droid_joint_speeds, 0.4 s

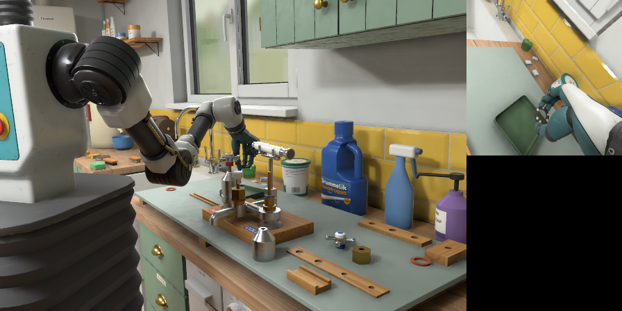R joints 42 -5 75 -13 -81 12, 643 -209 147, 0 0 -100, 98 -20 0, 30, tips 15 23 124, 24 68 125, 6 69 125, -10 43 56, -22 42 51. Torso joints 455. Base. Camera -591 -648 416, 92 35 -18, 35 -94 -4

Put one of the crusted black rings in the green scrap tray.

[-0.07, 0.02, -0.02, 0.09, 0.10, -0.09, 0.84, 0.000, 0.000, 0.000, 0.000, 0.000, 0.000, 0.000, 0.000, 0.000, 0.000, 0.000, 0.000, 0.000, 0.000, 0.000, 0.000, 0.000, 0.000, 0.000]
